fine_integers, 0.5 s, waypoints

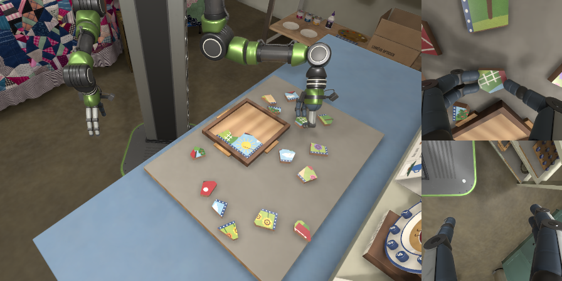R 237 -196 715, 24 4 -97, 96 12 24, 126, tips 0 -75 146, 12 74 147, -12 74 147. L 277 583 827, 0 0 -100, 100 6 0, 37, tips 0 27 129, 12 -27 131, -12 -27 131. Base. Camera 969 247 1496, -65 1 -76, -4 100 5
23684,-19588,71460,19696,22257,2790,12610,0,-7487,14558,1151,7370,14671,-1151,7370,14671,27651,58329,82677,21580,22821,11,3670,0,2697,12883,1152,-2698,13088,-1151,-2669,13078,0,0,0

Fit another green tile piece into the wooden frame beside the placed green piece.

23692,-19583,71458,19702,22261,2789,12610,0,-7483,14560,1151,7360,14675,-1152,7360,14675,27744,58306,84277,21672,22720,-27,2174,0,1600,12363,1152,-1794,12734,-1152,-1767,12774,5,-5,1
